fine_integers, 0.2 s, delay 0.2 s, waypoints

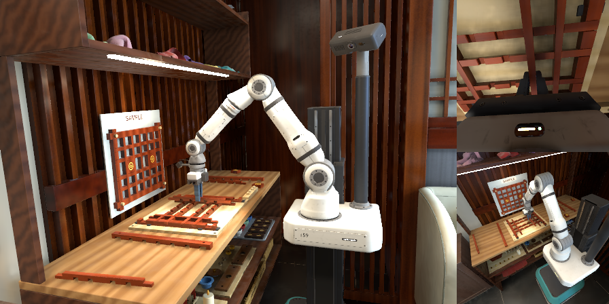R 98 -504 44, 0 0 -100, -100 -5 0, 13. Base. Camera 1335 142 455, -92 -37 -15, -37 93 -5
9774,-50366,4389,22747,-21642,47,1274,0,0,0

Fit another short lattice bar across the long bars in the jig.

9757,-50282,3436,22759,-21680,56,0,25,3,-4
